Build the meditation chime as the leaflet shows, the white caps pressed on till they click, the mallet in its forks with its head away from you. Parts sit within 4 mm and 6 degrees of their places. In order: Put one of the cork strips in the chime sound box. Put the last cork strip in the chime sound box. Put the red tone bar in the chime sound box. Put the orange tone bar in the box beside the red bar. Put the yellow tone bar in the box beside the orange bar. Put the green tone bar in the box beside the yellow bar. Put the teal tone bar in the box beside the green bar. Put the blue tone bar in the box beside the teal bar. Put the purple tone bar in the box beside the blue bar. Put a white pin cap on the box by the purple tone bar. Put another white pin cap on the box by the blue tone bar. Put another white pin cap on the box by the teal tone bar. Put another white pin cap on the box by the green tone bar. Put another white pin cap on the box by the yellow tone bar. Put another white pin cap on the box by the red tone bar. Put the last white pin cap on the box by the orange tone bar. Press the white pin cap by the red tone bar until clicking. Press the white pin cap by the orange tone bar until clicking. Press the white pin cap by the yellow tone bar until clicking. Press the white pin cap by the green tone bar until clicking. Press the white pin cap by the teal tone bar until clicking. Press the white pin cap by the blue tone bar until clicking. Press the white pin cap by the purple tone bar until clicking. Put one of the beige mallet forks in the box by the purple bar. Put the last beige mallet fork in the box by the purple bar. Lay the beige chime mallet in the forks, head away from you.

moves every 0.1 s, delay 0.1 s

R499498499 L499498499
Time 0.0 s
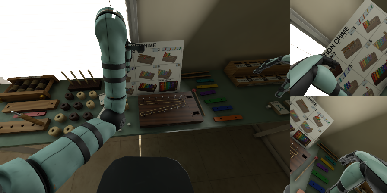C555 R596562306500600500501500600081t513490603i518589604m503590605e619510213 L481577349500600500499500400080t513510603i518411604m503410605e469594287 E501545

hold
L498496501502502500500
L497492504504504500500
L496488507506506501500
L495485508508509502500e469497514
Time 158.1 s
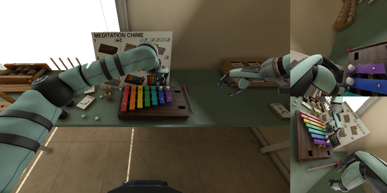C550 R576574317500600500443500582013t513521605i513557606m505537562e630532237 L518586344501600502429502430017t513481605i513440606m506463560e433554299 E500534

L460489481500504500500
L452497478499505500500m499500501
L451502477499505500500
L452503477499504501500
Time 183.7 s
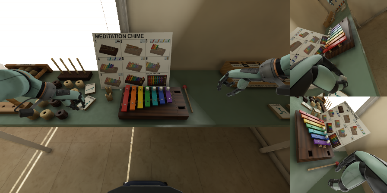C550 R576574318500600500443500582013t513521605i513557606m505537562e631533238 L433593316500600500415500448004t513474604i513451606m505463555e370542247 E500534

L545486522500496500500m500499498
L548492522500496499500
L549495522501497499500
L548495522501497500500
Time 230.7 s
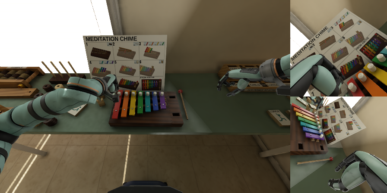C550 R576574317500600500443500582013t513521605i513557606m505537562e630533237 L467591336512594532493533406000t518463568i515461604m505463562e392578275 E500534

L500507498
hold
hold
hold
L499502500
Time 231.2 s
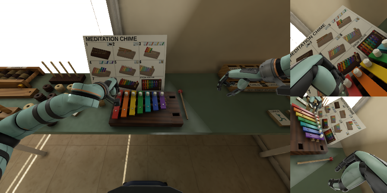C550 R576574317500600500443500582013t513521605i513557606m505537562e630533238 L467593335512594532493533406000t518463568i515461604m505463562e392579274 E500534

L499507500
L499508498
L498507497
L498511498i500499500
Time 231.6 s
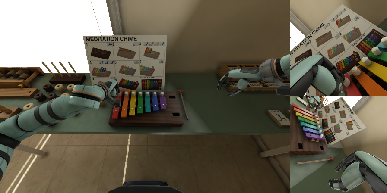C550 R576574318500600500443500582013t513521605i513557606m505537562e630533238 L467595336512594533493534406000t518463568i514459605m505463562e391581274 E500534

L498513499
L497513499i500501500
hold
Li500503499
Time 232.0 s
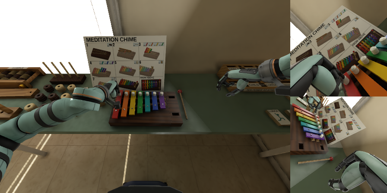C550 R576575318500600500443500582013t513521605i513557606m505537562e630534240 L466596336513593534493535407000t518463568i514455606m505463562e390582274 E500534

Li500505498
L498511502i500506498
L499503504i500506498
L501495504i501507498
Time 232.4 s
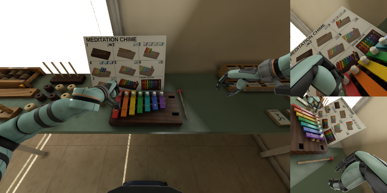C550 R576575318500600500443500582013t513521605i513557606m505537562e630534240 L466595336513593534493535406000t518463568i514455606m505463562e391581274 E500534

L510493502
L519494499i501504499
L521498497i500501500
L517503497i500499500
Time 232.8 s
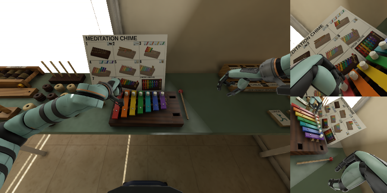C550 R576574317500600500443500582013t513521605i513557606m505537562e630532237 L473594335512594532493533406000t518463568i515462604m505463562e398582278 E500534

L508506498
L500507498
L498510498i500498501
L498513498
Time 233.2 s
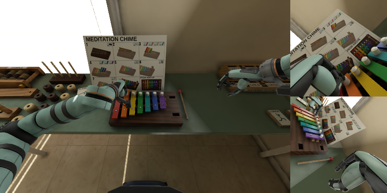C550 R576574318500600500443500582013t513521605i513557606m505537562e630533238 L476595335512594533493534406000t518463568i515461604m505463562e399584279 E500534

L498513499i499498501
hold
Li500502499
hold
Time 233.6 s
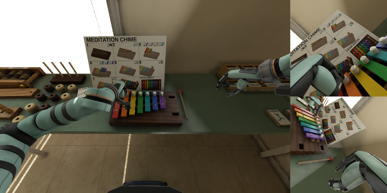C550 R576575318500600500443500582013t513521605i513557606m505537562e630534240 L475596336513593534493535406000t518463568i514457605m505463562e399585279 E500534

L498511502
L499503503e500496503
L502494503
L511493502
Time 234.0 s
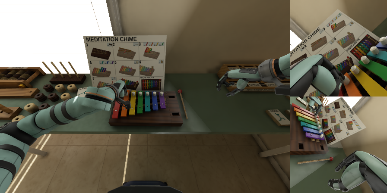C550 R576574318500600500443500582013t513521605i513557606m505537562e630533239 L476595336512594532493533406000t518463568i515461604m505463562e400583280 E500534

L520494499i500499500
L520499497
L516503497
L507506498
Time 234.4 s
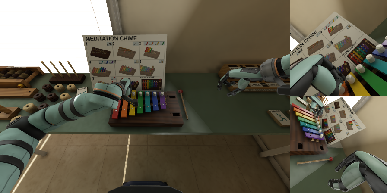C550 R576574317500600500443500582013t513521605i513557606m505537562e630532237 L483594335512594532493533406000t518463568i515462604m505463562e408584283 E500534

L500507498
L498510498
L498513498i500498501
L498514499i499498501
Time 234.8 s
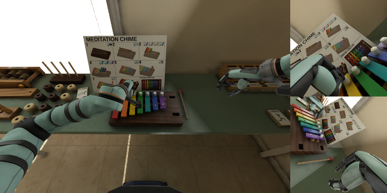C550 R576574318500600500443500582013t513521605i513557606m505537562e630533239 L485595335512594533493534406000t518463568i515460604m505463562e408586284 E500534

L498513501
hold
Li500502499
L498511502
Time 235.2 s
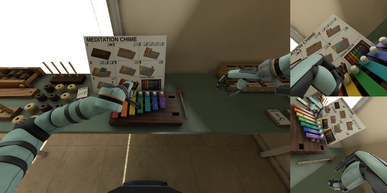C550 R576575318500600500443500582013t513521605i513557606m505537562e630534240 L484595336513593534493535406000t518463568i514457605m505463562e407586284 E500534

L499503503
L502494504
L511492502
L520494499i500499500e519497510
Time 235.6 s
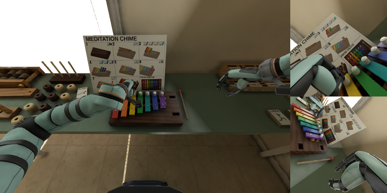C550 R576574318500600500443500582013t513521605i513557606m505537562e630533237 L486594335512594532493533406000t518463568i515461604m505463562e411585284 E500534

L520499497
L515504497
L507506498
L500507498
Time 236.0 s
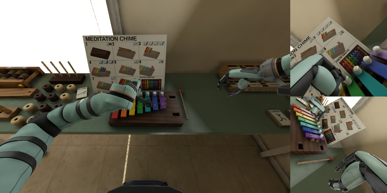C550 R576574317500600500443500582013t513521605i513557606m505537562e630532238 L494595335512594532493533406000t518463568i515462604m505463562e417586287 E500534

L498510498
L498513498i500498501
L498513499
Li499498501
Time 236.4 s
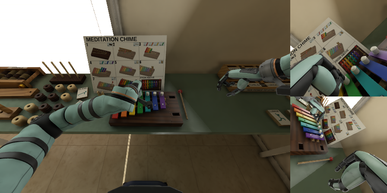C550 R576574318500600500443500582013t513521605i513557606m505537562e630533239 L494595335513593534493534406000t518463568i514458605m505463562e416587287 E500534

Li500501500
hold
L498511502i500502499
L499503503i500503499
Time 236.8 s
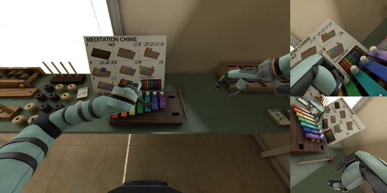C550 R576575318500600500443500582013t513521605i513557606m505537562e630534240 L494595335513593534493535406000t518463568i514457605m505463562e416587288 E500534

L502495504i500504499
L511493503i500501500
L519494499i500501500e519495508
L520499497
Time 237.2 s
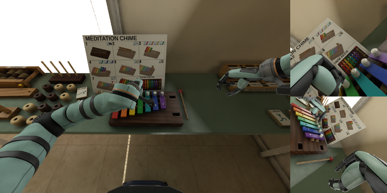C550 R576574317500600500443500582013t513521605i513557606m505537562e630532237 L497593335512594532493533406000t518463568i514460605m505463562e422585288 E500534

L515503497i500501500
L507507498i500499500
L500508498
L498511498
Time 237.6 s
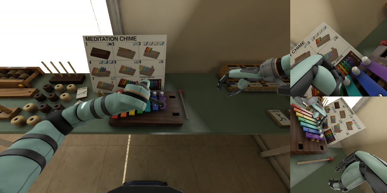C550 R576574317500600500443500582013t513521605i513557606m505537562e630533238 L503595335512594533493533406000t518463568i515460604m505463562e425586289 E500534

L497513498
hold
L498512501
Li500503499
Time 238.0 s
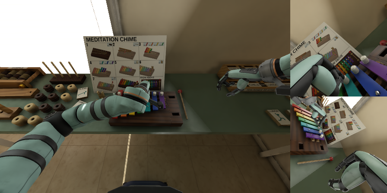C550 R576574318500600500443500582013t513521605i513557606m505537562e630533239 L502595335513593534493535406000t518463568i514457605m505463562e424587290 E500534

hold
L498511501
L499502502i500504499
L502494503
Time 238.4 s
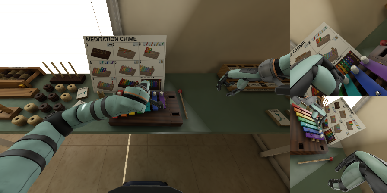C550 R576574318500600500443500582013t513521605i513557606m505537562e630533239 L503595335512594533493534406000t518463568i514458605m505463562e425587290 E500534

L511493502
L519494499
L520498497i500499500e517495504
L515504497
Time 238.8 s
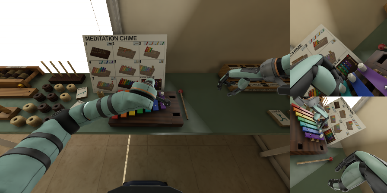C550 R576574317500600500443500582013t513521605i513557606m505537562e630532237 L510594335512594532493533406000t518463568i515461604m505463562e432585291 E500534

L506506498
L500507498
L498510498i500499500
L498512498
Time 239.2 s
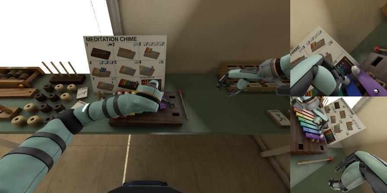C550 R576574318500600500443500582013t513521605i513557606m505537562e630533238 L512595335512594533493534406000t518463568i515460604m505463562e434586291 E500534

L498513499
Li500501500
hold
hold
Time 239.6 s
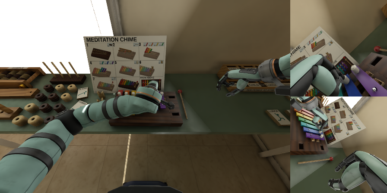C550 R576575318500600500443500582013t513521605i513557606m505537562e630534240 L512596335513593534493535406000t518463568i514457605m505463562e433587292 E500534

hold
L500503503
L502494504i500503499
L511493503i500503499
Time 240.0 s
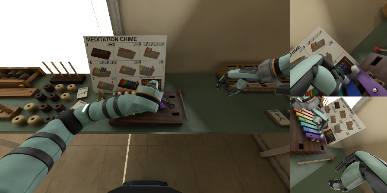C550 R576574318500600500443500582013t513521605i513557606m505537562e630533238 L512594335512594532493533406000t518463568i514460605m505463562e435586291 E500534

L520494499
L520498496i500499500e517494503
L515503497i500499500
L506506499
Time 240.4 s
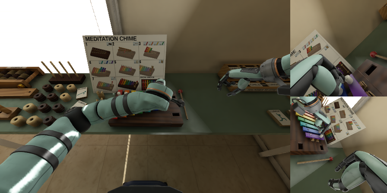C550 R576574317500600500443500582013t513521605i513557606m505537562e630532238 L520594335512594532493533406000t518463568i515460604m505463562e442584292 E500534

L500508498
L498511498i500499501
L497514499i500499501
L498513500
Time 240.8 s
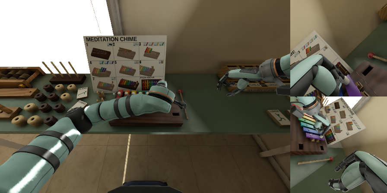C550 R576574318500600500443500582013t513521605i513557606m505537562e630533239 L521595335513593533493534406000t518463568i514456606m505463562e442585293 E500534

Li500503499
Li500505498
hold
L498511502i501505499
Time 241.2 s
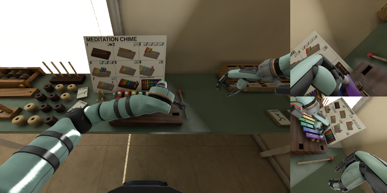C550 R576574318500600500443500582013t513521605i513557606m505537562e630533239 L521595335513593534493535406000t518463568i514457605m505463562e442585293 E500534

L498503501
L498495501
L498487500i501506498
L498482498
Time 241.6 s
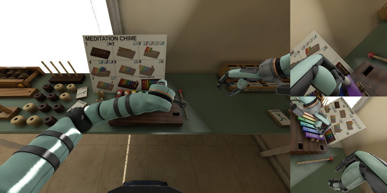C550 R576574317500600500443500582013t513521605i513557606m505537562e630532237 L520593334512594532493533406000t518463568i515461604m505463562e443584291 E500534

L498487497i500499500
Li499498501
L499498499
hold
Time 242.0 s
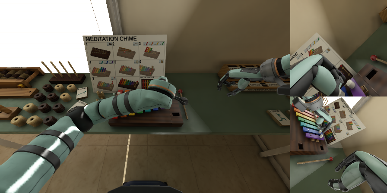C550 R576574317500600500443500582013t513521605i513557606m505537562e630532238 L520590334512594532493533406000t518463568i515460604m505463562e443583292 E500534

Li500499500
Lt499500506i499492502
Lt498507524i498476504
Lt496527536i498461502
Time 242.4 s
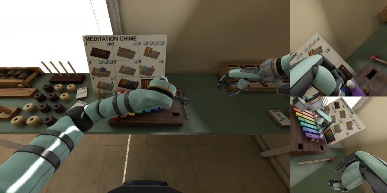C550 R576574317500600500443500582013t513521605i513557606m505537562e630532237 L520590334512594532493533406000t517463575i513452607m505463562e443583292 E500534

Lt496543529i500461498
Lt497540514i500472495
Lt498526501
Lt499512498i500494498
